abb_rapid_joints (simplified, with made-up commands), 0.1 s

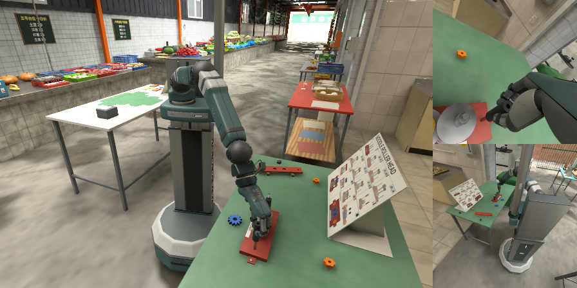R joints -31 69 58 17 0, 690 403 107, -1 0 -100, 85 52 -1, 14, tips 14 32 124, 23 61 125, 6 60 124. Torso joints 729. Base. Camera 1241 354 652, -89 -13 -44, -15 99 1
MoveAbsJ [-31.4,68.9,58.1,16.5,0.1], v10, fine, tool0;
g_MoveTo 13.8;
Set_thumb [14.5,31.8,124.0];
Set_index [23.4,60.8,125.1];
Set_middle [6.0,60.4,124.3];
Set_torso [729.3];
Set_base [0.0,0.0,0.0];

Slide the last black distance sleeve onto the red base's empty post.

MoveAbsJ [-31.5,72.1,56.4,14.7,0.2], v200, fine, tool0;
g_MoveTo 0.0;
Set_thumb [15.0,35.8,123.0];
Set_index [23.0,58.1,124.2];
Set_middle [6.0,59.0,124.4];
